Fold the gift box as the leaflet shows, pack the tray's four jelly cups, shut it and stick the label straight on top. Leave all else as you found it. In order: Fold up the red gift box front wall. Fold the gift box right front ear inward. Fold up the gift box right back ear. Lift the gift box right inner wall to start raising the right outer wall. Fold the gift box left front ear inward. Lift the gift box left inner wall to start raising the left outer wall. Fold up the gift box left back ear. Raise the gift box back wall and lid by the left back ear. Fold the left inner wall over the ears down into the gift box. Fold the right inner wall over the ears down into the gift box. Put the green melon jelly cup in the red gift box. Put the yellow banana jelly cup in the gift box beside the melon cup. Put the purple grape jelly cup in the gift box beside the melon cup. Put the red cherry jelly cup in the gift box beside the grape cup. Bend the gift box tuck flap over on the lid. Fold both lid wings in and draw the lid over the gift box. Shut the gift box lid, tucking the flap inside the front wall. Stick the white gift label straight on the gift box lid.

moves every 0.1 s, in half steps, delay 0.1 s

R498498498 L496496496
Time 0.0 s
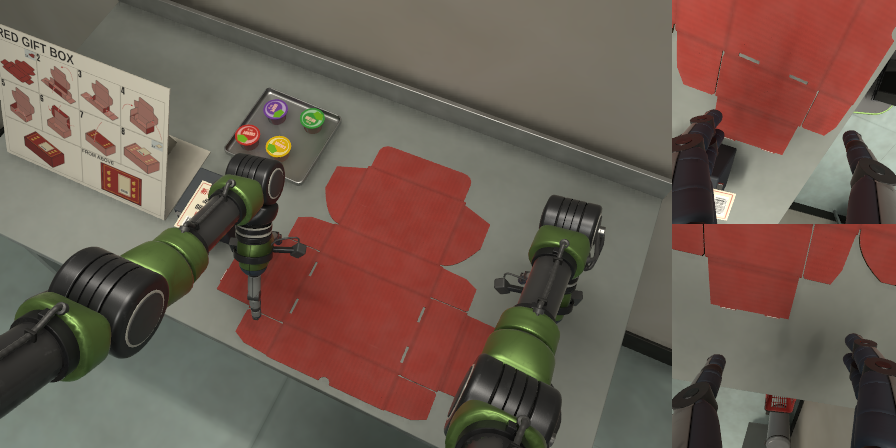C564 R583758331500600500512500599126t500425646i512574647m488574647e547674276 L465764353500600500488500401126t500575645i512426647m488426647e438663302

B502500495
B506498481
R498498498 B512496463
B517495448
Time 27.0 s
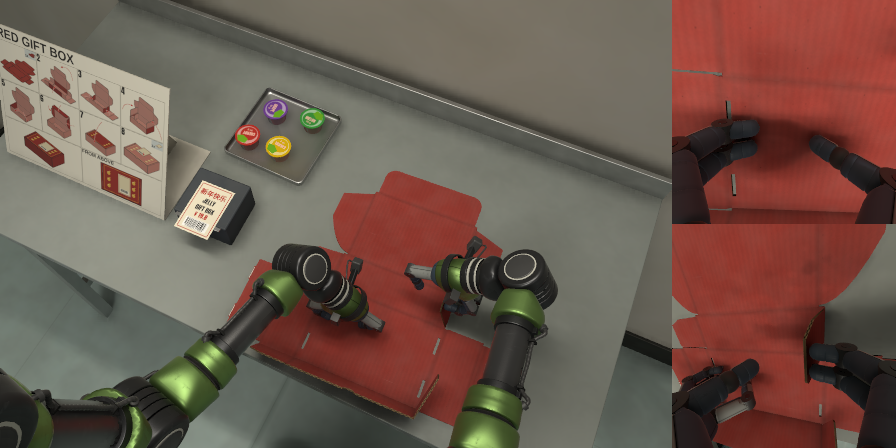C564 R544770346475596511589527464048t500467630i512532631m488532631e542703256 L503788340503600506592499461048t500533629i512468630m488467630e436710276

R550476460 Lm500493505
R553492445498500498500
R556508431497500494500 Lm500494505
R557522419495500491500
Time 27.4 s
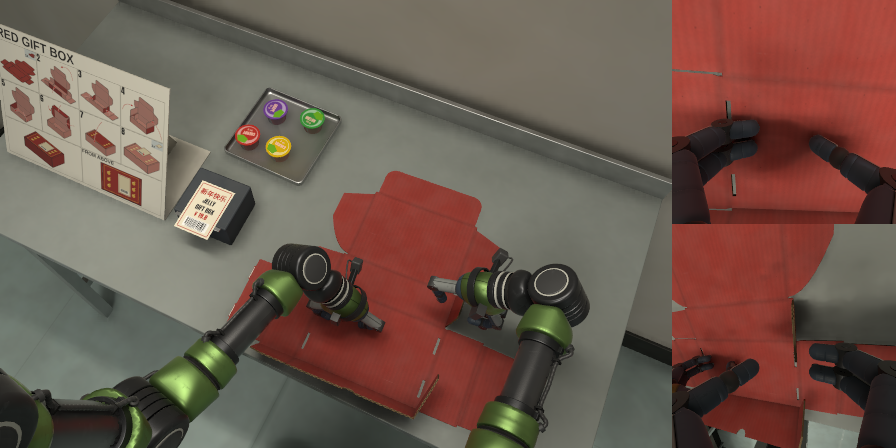C564 R554767337476596510589526463048t500467630i512532631m488532631e544705250 L503788340503600506592499461048t500533630i512468630m488467631e436710276

R558524417495500490500
R558526415495500490500
R558526415497500490500
R556532417497500490500
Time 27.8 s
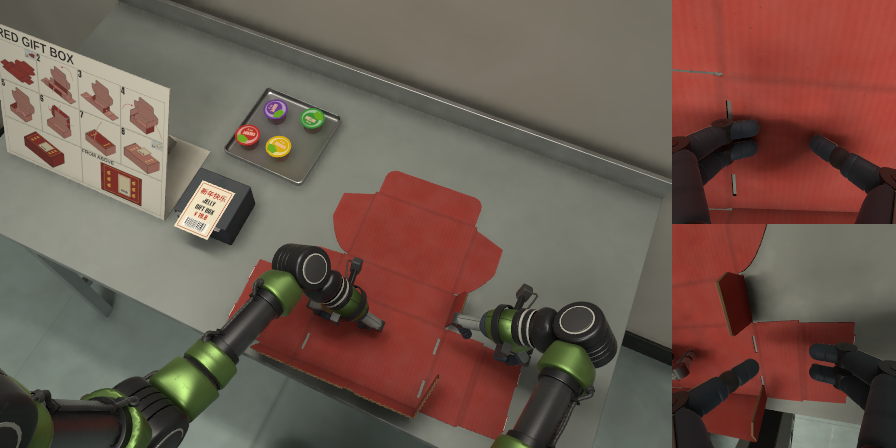C564 R565771322482598508591520463048t500467630i512532631m488532631e543707242 L503788340503600506592499461048t500533630i512468630m488467631e436710276

R550540418495500491500
R537556427495500491500 Lm500494504
R524568438495500491500
R510554461 Lm500495504
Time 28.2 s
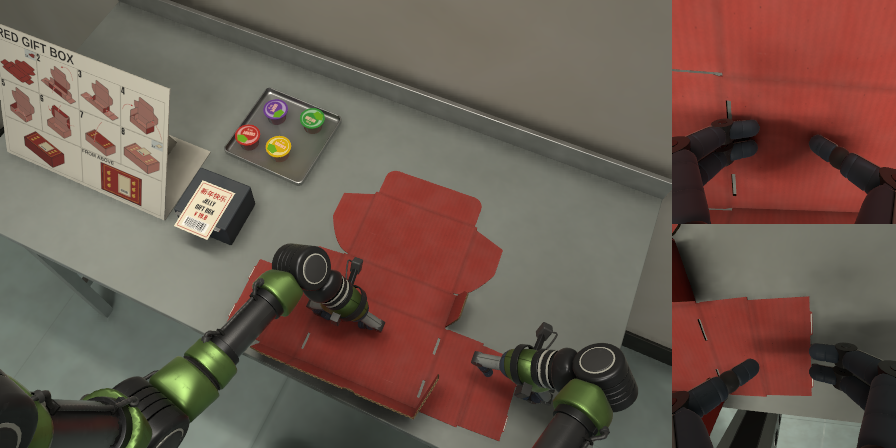C564 R574779308487599506591515462048t500467630i512532631m488532631e542709235 L503788340503600506592499461048t500533630i512468630m488467631e436710276

R504526482498498496500
hold
R498500500498500498500 Lt500502501
hold
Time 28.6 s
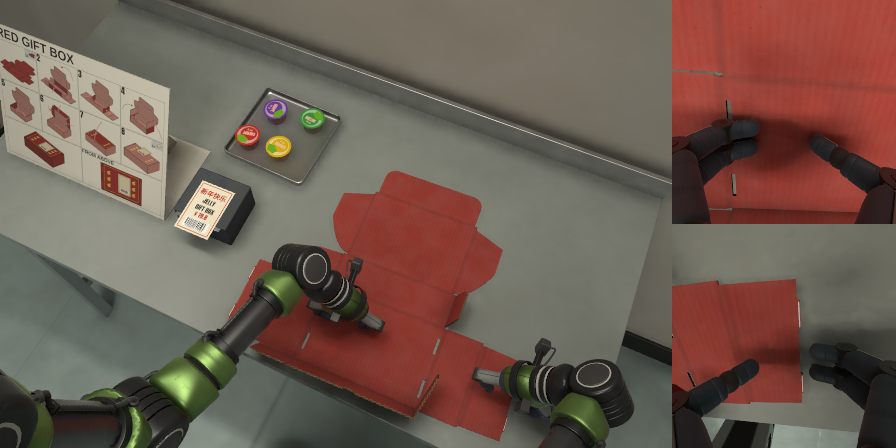C564 R575784304489599505592512463048t500467630i512532631m488532631e541709233 L503788340503600506592499461048t500533630i512468630m488467631e436710276

hold
R498512502 Lm500496504
R494524501
R490522503
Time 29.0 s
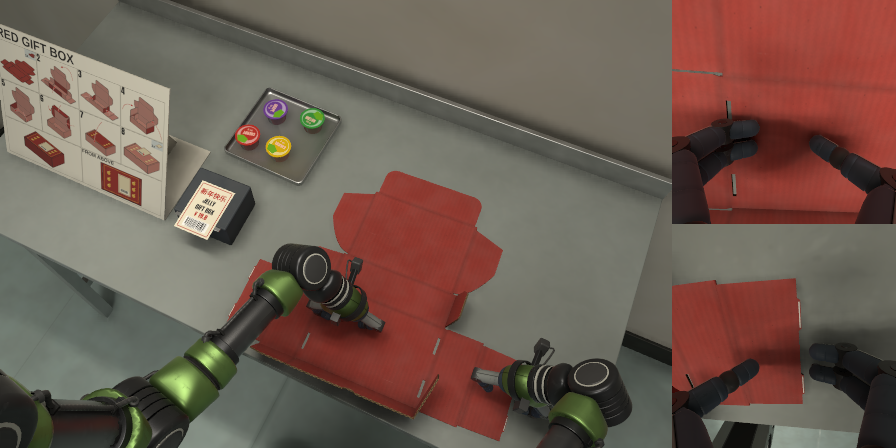C564 R575786304489599504592511462048t500467630i512532631m488532631e541709233 L503788340503600506592500461048t500534629i512468630m488467631e436710276

R485512507502500500500
R481502508
R481500506502498502500 Lt500501501
R488496503505500512500
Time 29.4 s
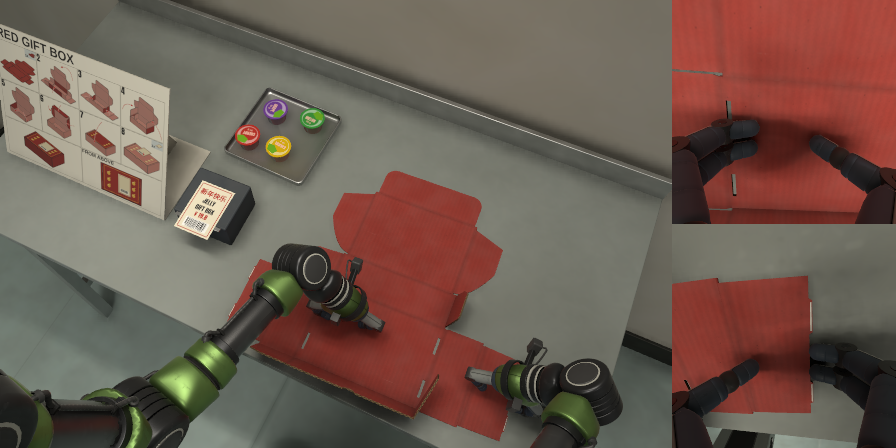C564 R572788305489599505592512463048t500467630i512532631m488532631e540709234 L503788340503600506592500461049t500534629i512468630m488467631e436710276

R494492501510500525500
R498488500513500533500i500497500
R498484500515500535500m500496500 Lt500501502m500497504
R498480500511500529500i500496499m500496499
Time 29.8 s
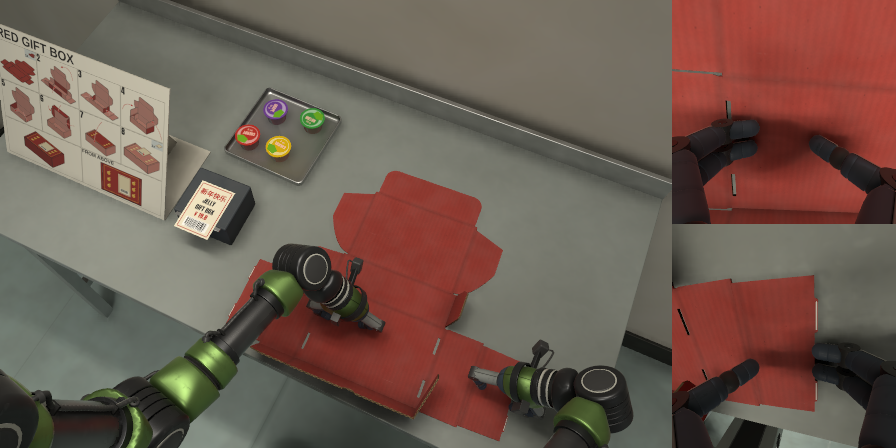C564 R572786305475596511589527464051t500467630i512535631m488535631e543709235 L503788340503600506592500461048t500533629i512468630m488467631e436710276

R496474500508500523500i500495499m500495499
R492464501i500494499m500494499
R484456505 Lm500498504
R473446510500500500500i500493498m500493498
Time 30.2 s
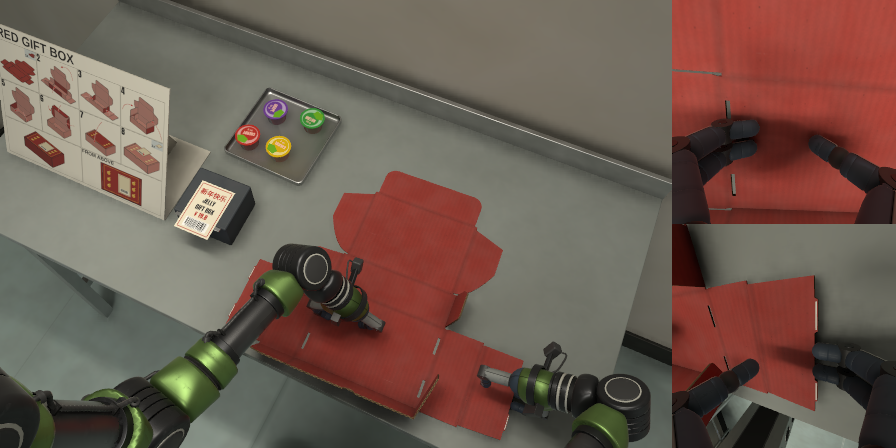C564 R572781305464592515585539465051t500467630i512535631m488535631e547708236 L503788340503600506592500461048t500533630i512468630m488466631e436710276

R461440515498500496500m500492498 Lm500499504
R448446519497500492500i500492498
R440458523497500492500m500493499
R446490521497500492500i500497500m500496500
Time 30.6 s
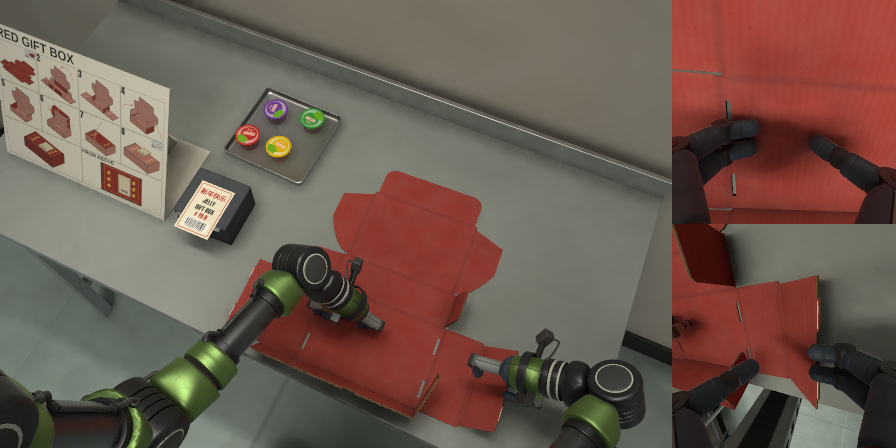C564 R565771308467594514587535465045t500467630i512529629m488530630e541709233 L503788340503600506592499461048t500533630i512468630m488467631e436710276

R461522515497500490500i500503501m500502501
R477558510495500488500m500504501
R486578505493500483500i500504501m500504501
R486578505493500485500 Lt500500501
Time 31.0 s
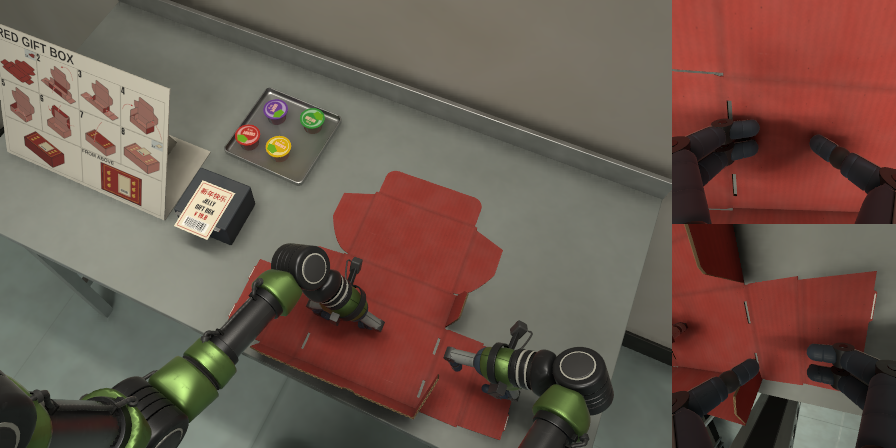C564 R558776311474596511589528464046t500467630i512530630m488530630e537710231 L503788340504600506592499460049t500534630i512468630m488468631e436710276

R481558506497500488500 Lm500498503
R478506504507500495500
R474452502516500501500
R460416502522498506500 Lm500499503
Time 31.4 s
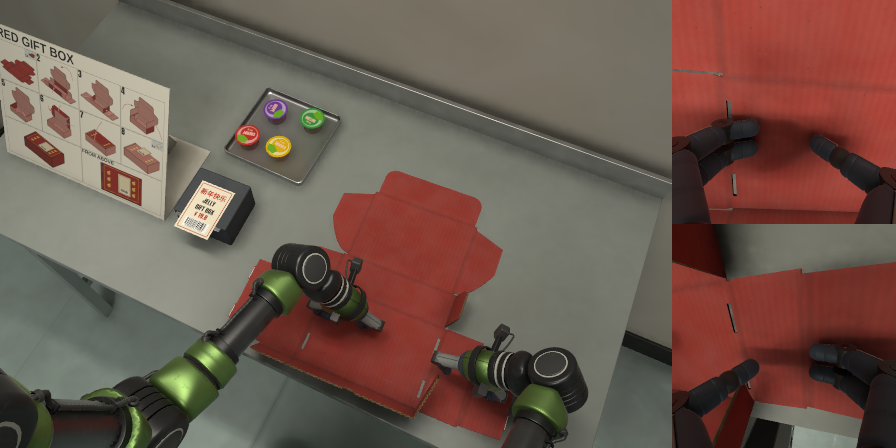C564 R555783311480597511590523464047t500467630i512532631m488532631e536710231 L503788340503600506592499460048t500534630i512468630m488467631e436710276

R445406509523498508500
R437422512519498508500
R436442516516498505500
R438458517514498505500
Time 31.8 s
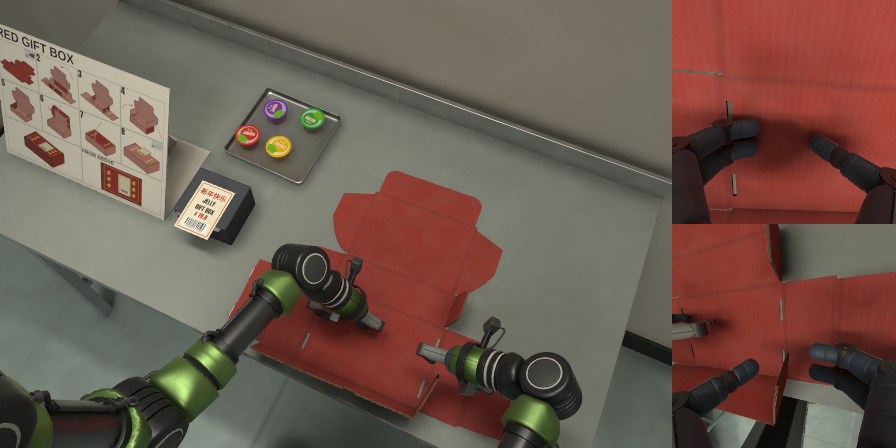C564 R546768313476594523590530468047t500467630i512532631m488532631e530711223 L503788340504600506592499460048t500534630i512468630m488467631e436710276

R438464519514498505500 Lt500500501
R424468521517498508500
R409478526519498508500
R415496525516498505500 Lt500499500
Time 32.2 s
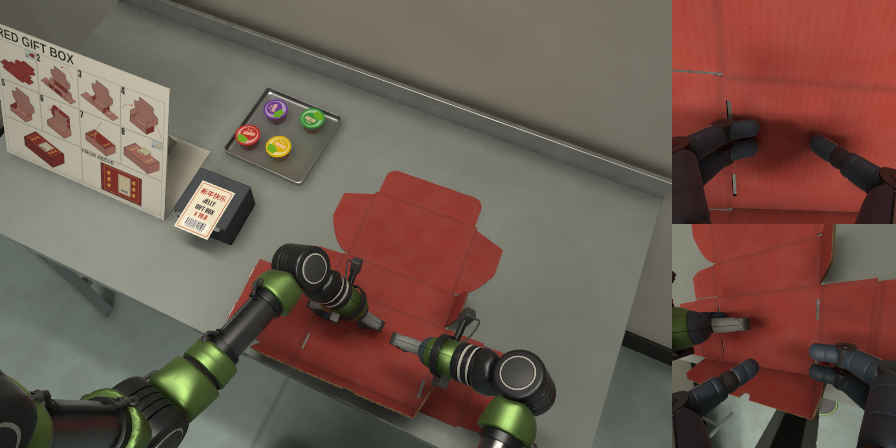C564 R533762317473591532589536472047t500467630i512532631m488532631e527711218 L503788340504600506592499460048t500534630i512468630m488467631e436710276

R436514520
R465516513
R488508505
R516488497498502498500 Lm500500503
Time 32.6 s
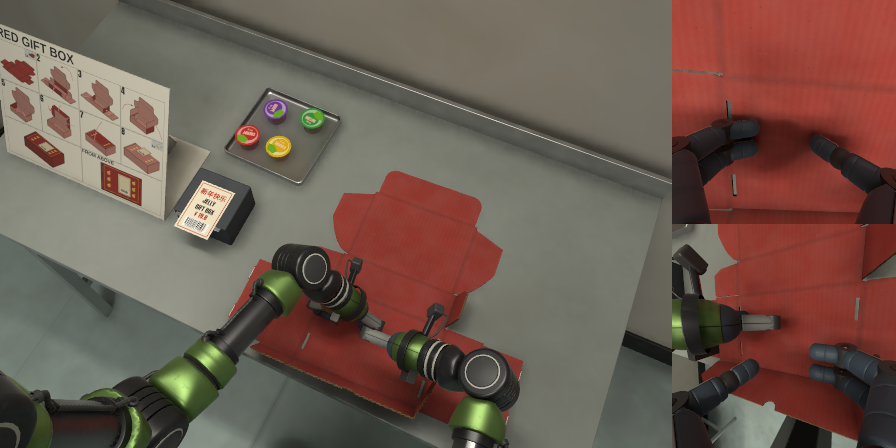C564 R523763320471589536589539475047t500467630i512532631m488532631e526711215 L503788340503600506592499460049t500534629i512468630m488467630e436710276

R537474491497502494500
R549464488497502492500
R551458489495502490500
R548442498488506481500
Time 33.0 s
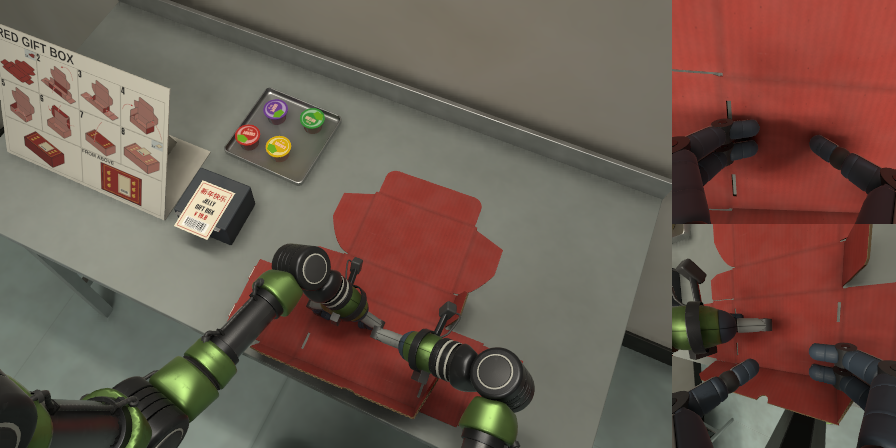C564 R529759319475590535590535473047t500467630i512532631m488532631e526711215 L503788340503600506592499460048t500534629i512468630m488467630e436710276

R543432508482508474500
R527446508484506478500
Lt500498501
R502492502
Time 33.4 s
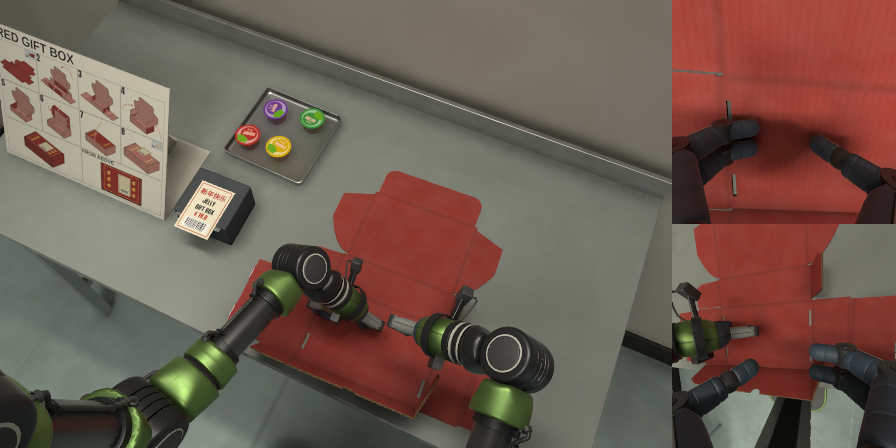C564 R536749319488595527592521467048t500467630i512532631m488532631e528711219 L503788340503600506592499460049t500534629i512468630m488467630e436710276

hold
R500500500
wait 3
R500502500 Lt500498501
Lm500501503
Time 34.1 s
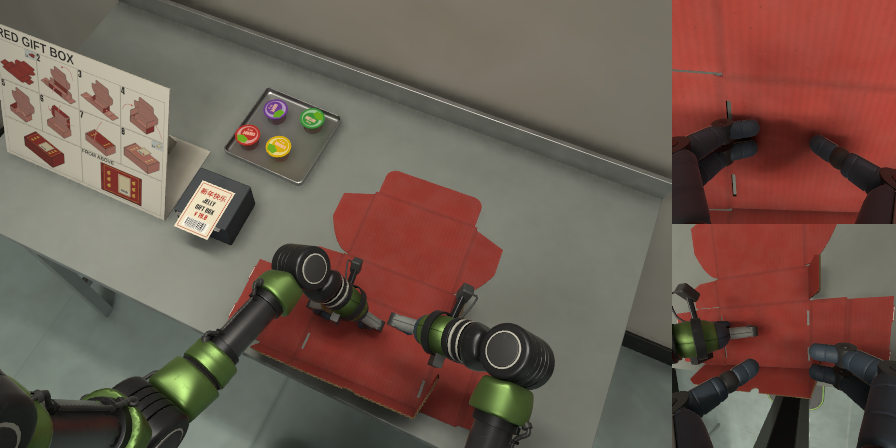C564 R537748319489596527592520467048t500467630i512532631m488532631e528711220 L503788340503600506592499460048t500533629i512468630m488467630e436710276

hold
hold
R516536501496500500500
R532572503492500499500
R544596504490500499500
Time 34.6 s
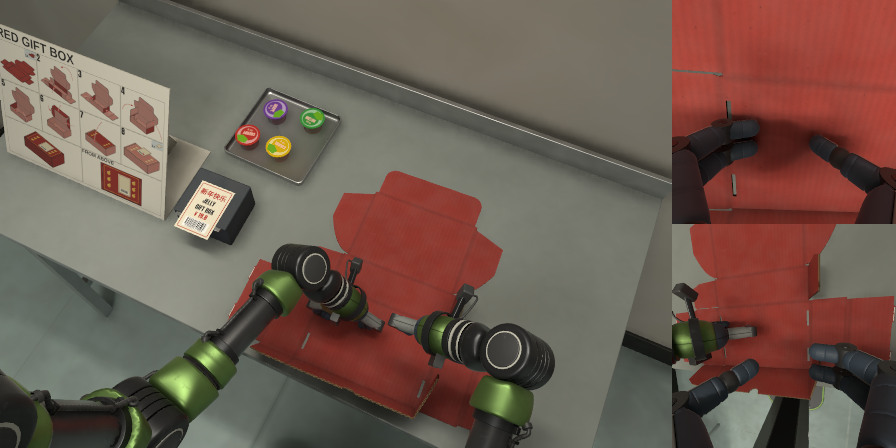C564 R537750319489596526592520467048t500467630i512532631m488532631e528711220 L503788340504600506592499460048t500533630i512468630m488467630e436710276

R548600504488500499500
R550600502488502499500 Lt500497501
R554596499488502499500
R566574484488500499500 Lm500502503
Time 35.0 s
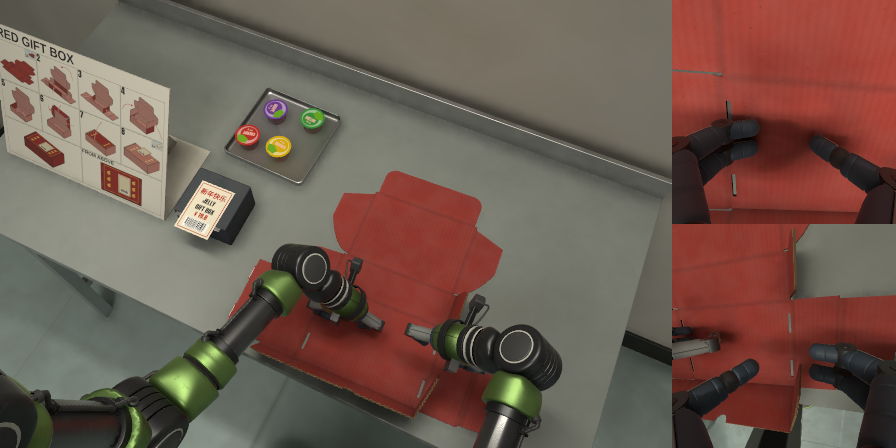C564 R546768320489597519592518466048t500467630i512532631m488532631e531711226 L503788340504600506592499460048t500533630i512468630m488467630e436710276

R581548469488500499500
R592526456488500499500
R595516446488500499500
R588522442488500499500
